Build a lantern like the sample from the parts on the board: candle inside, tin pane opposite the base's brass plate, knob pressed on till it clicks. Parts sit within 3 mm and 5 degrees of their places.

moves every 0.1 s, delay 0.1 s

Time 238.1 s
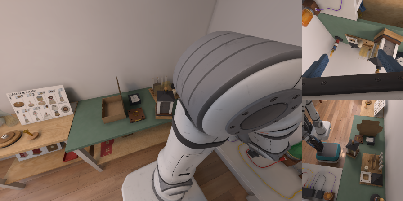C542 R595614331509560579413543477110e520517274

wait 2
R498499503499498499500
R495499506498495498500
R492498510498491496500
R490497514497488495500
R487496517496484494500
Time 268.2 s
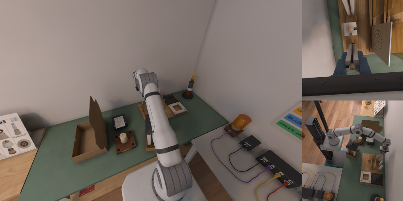C542 R478661446513599506540500408022e495569358

R499448495500498500500
R499446492500497500500
R498447485500494500500
R498452477500491500500
R497461468499487500500
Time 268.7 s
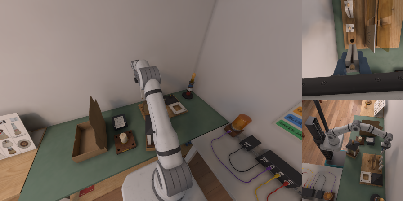C542 R478636442513599507544501410022e497557351

R495472462499484500500
R494485458499482500500
R494494455500482500500
R495503453500481500500
R494508453500481500500
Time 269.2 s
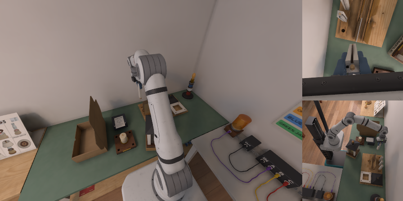C542 R475624423511599511567501426022e499539333

R494512453499481500500
R494514453499481500500
R495515453499480500500
R494515453500480500500
R494515453500481500500
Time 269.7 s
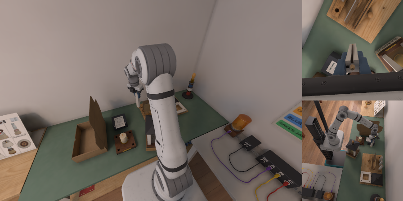C542 R472630399507599513588501453022e502528316

R494515453500481500500
R494515453499481500500
R494516453499480500500
R494516453500480500500
R494517453500481500500
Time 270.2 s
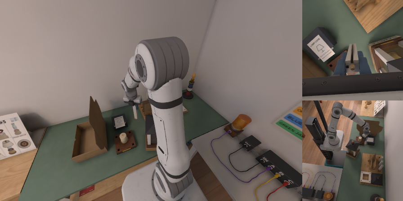C542 R469637378502599515598500482022e504523302

R494517453500481500500
R494519453499481500500
R494521453499481500500
R494522454499481500500
R494524459500483500500
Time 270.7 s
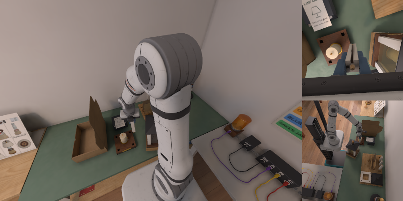C542 R466646354497599515599500517022e506520293

R496525467500486500500
R497524481499492500500
R499520492499497500500
R500511499
R500504500
